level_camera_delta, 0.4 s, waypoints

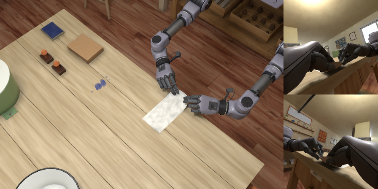R 116 1088 672, 39 51 -77, -22 -76 -61, 0, tips 14 38 126, 21 52 126, 5 52 126, -11 40 64, -27 37 57. L 162 1087 626, -78 51 36, 61 76 23, 0, tips 15 -37 126, 21 -52 126, 5 -52 127, -11 -40 66, -27 -37 59. Base. Camera 1120, -3 86 52, 100 3 0

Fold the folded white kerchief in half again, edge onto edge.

R481463479525500475500t501513496i499492497m500495497r500500497l500500497 L480465480526499474500t501487496i499509497m500505497r500500496l500500497 B500500500
